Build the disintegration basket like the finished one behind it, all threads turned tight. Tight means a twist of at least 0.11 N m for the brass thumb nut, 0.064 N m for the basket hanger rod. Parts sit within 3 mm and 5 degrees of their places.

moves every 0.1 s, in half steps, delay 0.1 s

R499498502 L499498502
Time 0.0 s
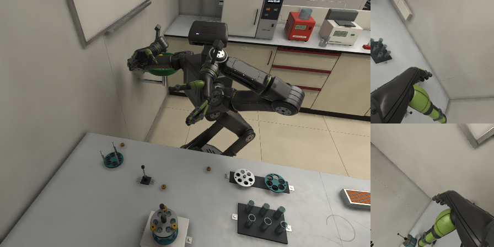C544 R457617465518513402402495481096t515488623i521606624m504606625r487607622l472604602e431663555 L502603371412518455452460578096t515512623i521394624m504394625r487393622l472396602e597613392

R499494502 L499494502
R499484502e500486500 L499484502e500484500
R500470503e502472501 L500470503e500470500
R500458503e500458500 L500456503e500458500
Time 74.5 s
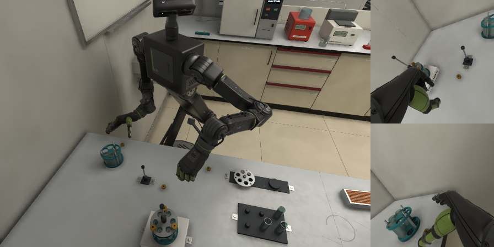C544 R420697429481537409402484514096t515488623i521606624m504606625r487607622l472604602e441700543 L515676352499600499573501568019t515477624i516429625m507456574r490460566l479461559e586650417

L618504441500474497500e507520525
L615504441500474497500e507510517
L614504442501474498500
L614502442500474497500
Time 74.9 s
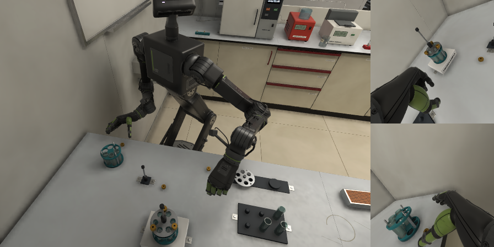C544 R420697429481537409402483514096t515488623i521606624m504606625r487607622l472604602e441701543 L540678339499600500559500581019t515477624i516429625m507456574r490460566l479461559e587654421

L614504442498474499500
L612504444498474499500
L607502447500476497500
L597500449500478497500e498468477
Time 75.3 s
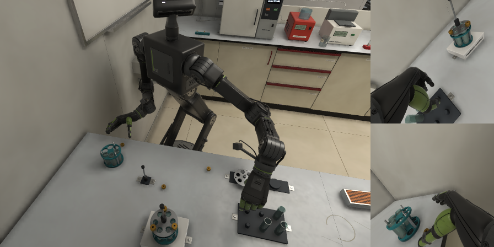C544 R420697429481537409402483514096t515488623i521606624m504606625r487607622l472604602e441701543 L564679327499600501543500590019t515477624i516429625m507456574r490460566l479461559e586652419

L583500456498480499500e498468477
L568502464498484499500
L547510477498488499500
L519518490
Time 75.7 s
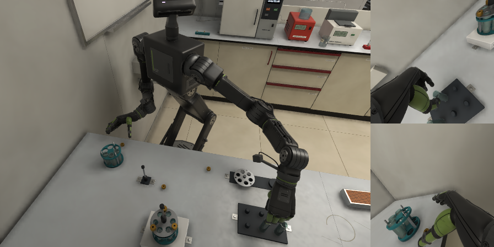C544 R420697429481537409402483514096t515488623i521606624m504606625r487607622l472604602e441700543 L579681319499600501532500595019t515477624i516429625m507456574r490460566l479461559e586647414

L504516498
hold
hold
hold
hold
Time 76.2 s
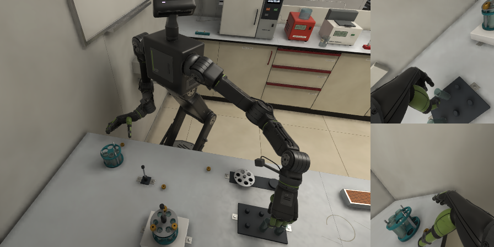C544 R420697429481537409402483514096t515488623i521606624m504606625r487607622l472604602e441700543 L580684318499600500531500595019t515477624i516429625m507456574r490460566l479461559e585647415

hold
L496496502
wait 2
L497512500
L496524499500500497500
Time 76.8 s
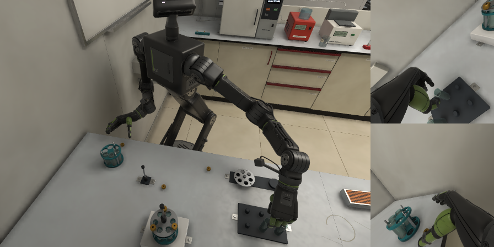C544 R420697429481537409402484514096t515488623i521606624m504606625r487607622l472604602e441700543 L580685318500600500531500595019t515477624i516429625m507456574r490460566l479461559e585647415

L497524500
L497518500
L497508503
L497500503
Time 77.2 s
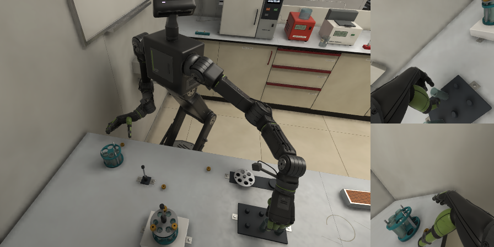C544 R420697429481537409402484514096t515488623i521606624m504606625r487607622l472604602e441700543 L579689318501600500531500595019t515477624i516429625m507456574r490460566l479461559e585649415

hold
hold
Lt500495500i500504500
hold
hold
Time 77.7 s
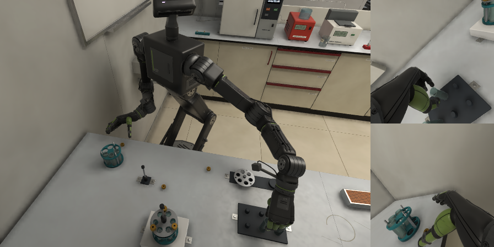C544 R420697429481537409402484514096t515488623i521606624m504606625r487607622l472604602e441700543 L579689318501600500531500595015t515474624i516432625m507456574r490460566l479461559e585649415

Lt499496500i499503500
Lt499496500i499503500
Lt500496500i500504500
Lt500499500i500501500
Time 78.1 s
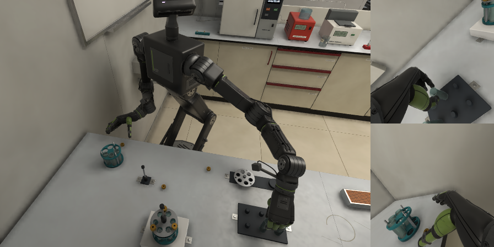C544 R420697429481537409402484514096t515488623i521606624m504606625r487607622l472604602e441700543 L579689318501600500531500595011t515471625i515433625m507456574r490460566l479461559e585649415

Lt501495498i501506498m500500498r500500499l500500499
Lt501491497i501510497m500500497r500500497l500500497
Lt501489497
Li502510498m500500497r500500497
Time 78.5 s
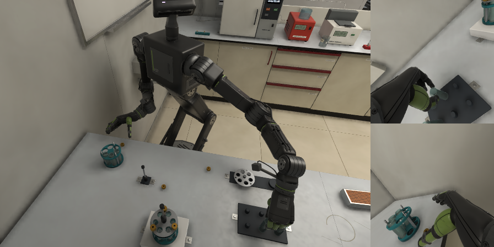C544 R420697429481537409402483514096t515488623i521606624m504606625r487607622l472604602e441700543 L579689318501600500531500595009t515470624i515435625m507456572r491460564l479461557e585649415

Lm500500497r500500497l501499498e493510496
Lm500500497l501499498e484522494
Li501510497m500500497r500500497l501499498e478528492
L497500503m500500497r500500497l500500498e475530489
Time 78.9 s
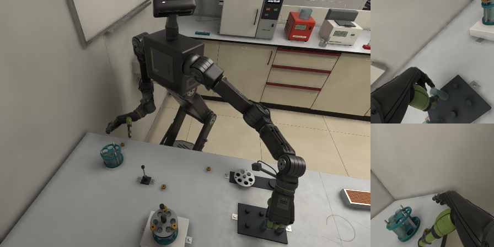C544 R420697429481537409402484514096t515488623i521606624m504606625r487607622l472604602e441700543 L579689318501600500531500595009t515470624i516435625m507456568r491460561l479460555e582653414

Le474528488
Lm500500497r499499497l500500498e472526486
L497492500e475518486
L497472500m500500497l500499498e488502487
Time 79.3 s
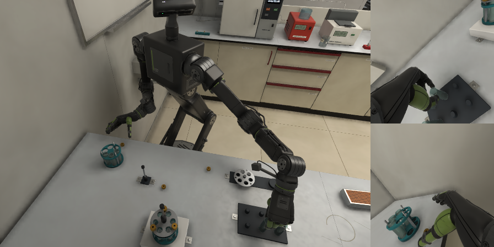C544 R420697429481537409402484514096t515488623i521606624m504606625r487607622l472604602e441700543 L579689318501600500531500595009t515470624i515435625m507456565r490459557l479460552e576659412

L499450502e503482487
L499432502500500500500
L492418506m500499499r500498499l500499499
L473412516500502500500
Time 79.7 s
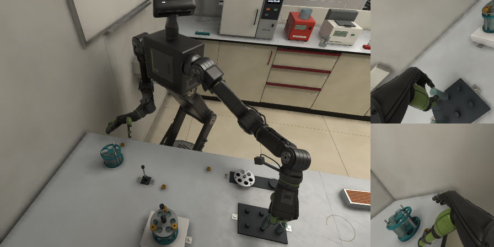C544 R420697429481537409402484514096t515488623i521606624m504606625r487607622l472604602e441700543 L579676318501600500531500595009t515470624i515435625m507456563r490459557l478459551e578654410

L449418528500506500500
L417450544502508501500
L394478559502510501500
L384492563500512500500
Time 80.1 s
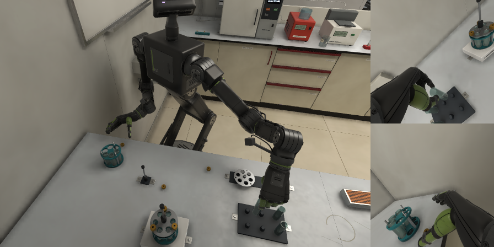C544 R420697429481537409402484514096t515488623i521606624m504606625r487607622l472604602e441700543 L562664327501600500536500593010t515470624i515435625m507455562r490457556l478458551e577657411

L384492563502514501500
L384492563502512501500
L385492562502512501500
L382492562502512501500e493504496
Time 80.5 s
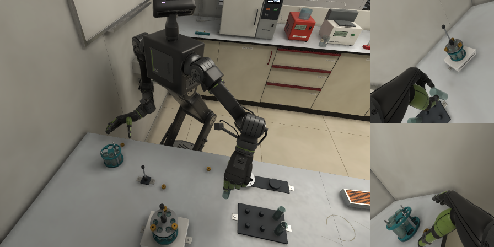C544 R420697429481537409402484514096t515488623i521606624m504606625r487607622l472604602e441700543 L538663341501600500544500590010t515470624i515435625m507455562r490457556l478458551e575663413

L381490564502512501500
L381490564502514501500
L382490562502514501500
L382490562502512501500
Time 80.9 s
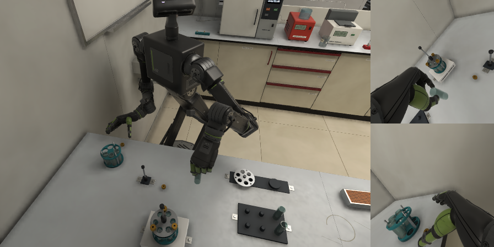C544 R420697429481537409402484514096t515488623i521606624m504606625r487607622l472604602e441700543 L512661355501600500553499585010t515470624i515435625m507455562r490457556l478458551e572660409

L384490563500512503500
L384490563500512503500e458476453
L381490564502512501500e431490445
L380490562502514501500e415492445
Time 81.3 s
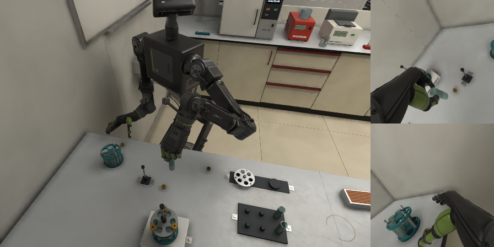C544 R420697429480537409402483514096t515488623i521606624m504606625r487607622l472604602e441700542 L487660369501600500560499580010t515470624i515435625m507455562r490457556l478458551e562655398

L378490564500514503500e413482448
L383490565500512503500e405478454
L384490566502512501500e402470457
L384490566500512500500e397464463
